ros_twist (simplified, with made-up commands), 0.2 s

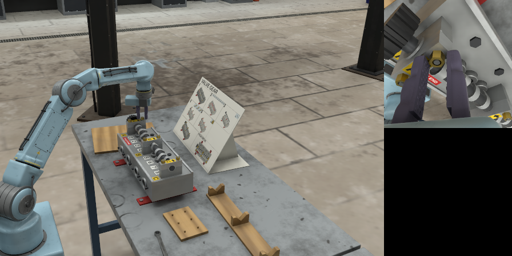R 616 267 183, -1 0 -100, 89 -45 0, 20. Base. Camera 83 -1295 922, 39 81 -43, 90 -43 1

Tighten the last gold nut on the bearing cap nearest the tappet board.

twist: {linear: {x: 0.002, y: 0.019, z: -0.005}, angular: {x: -0.01, y: -0.02, z: 2.04}}
gripper: {position: 0.020}
cmd_vel: {linear: {x: 0.000, y: 0.000}, angular: {z: 0.00}}
